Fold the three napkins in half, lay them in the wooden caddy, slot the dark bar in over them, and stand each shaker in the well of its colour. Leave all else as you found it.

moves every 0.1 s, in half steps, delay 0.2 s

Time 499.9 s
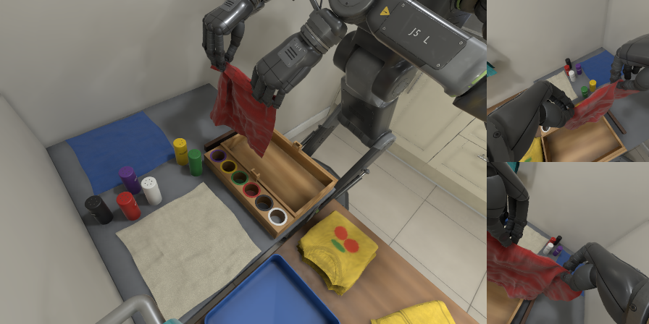C551 R497584388491598485425483436000t517540624i523551626m508550626r487547622l473549609e511580480 L520583364491594534580486559000t517455622i522443626m504449624r488452622l472450609e607550316

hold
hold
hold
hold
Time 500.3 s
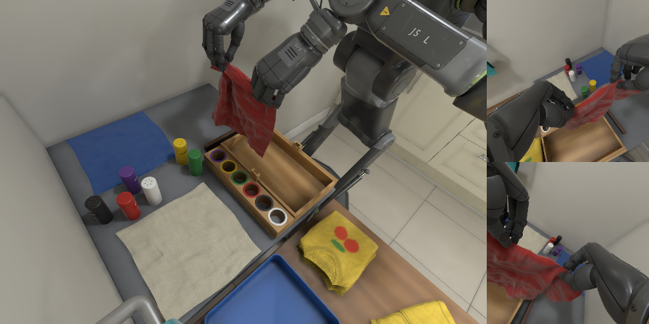C551 R497584388491598485425483436000t517540624i523551626m508550626r487547622l473549609e511580480 L520583364491594534580486559000t517455622i522443626m504449624r488452622l472450609e607550316

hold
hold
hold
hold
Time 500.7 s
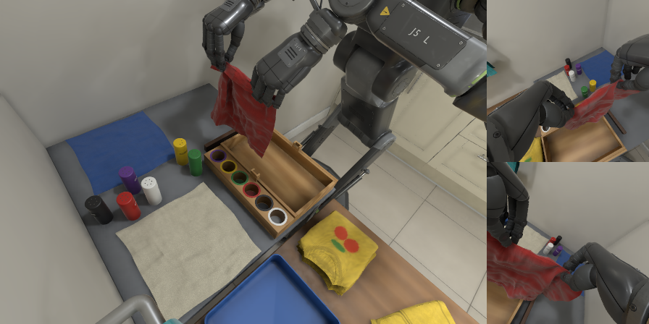C551 R497584388491598485425483436000t517540624i523551626m508550626r487547622l473549609e511580480 L520583364491594534580486559000t517455622i522443626m504449624r488452622l472450609e607550316

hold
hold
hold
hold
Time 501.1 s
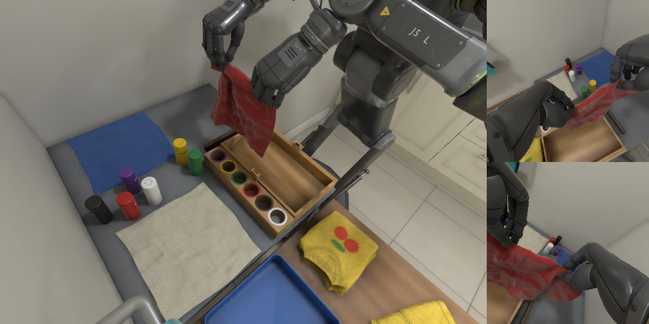C551 R497584388491598485425483436000t517540624i523551626m508550626r487547622l473549609e511580480 L520583364491594534580486559000t517455622i522443626m504449624r488452622l472450609e607550316

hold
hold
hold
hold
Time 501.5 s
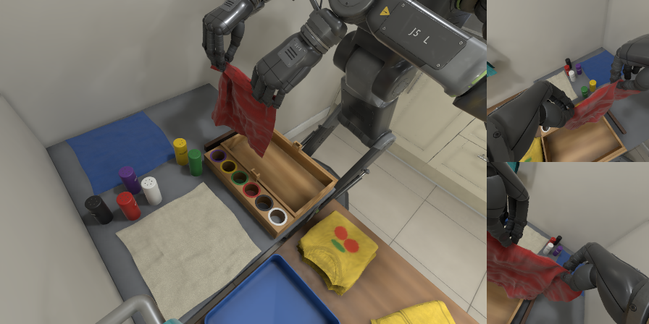C551 R497584388491598485425483436000t517540624i523551626m508550626r487547622l473549609e511580480 L520583364491594534580486559000t517455622i522443626m504449624r488452622l472450609e607550316

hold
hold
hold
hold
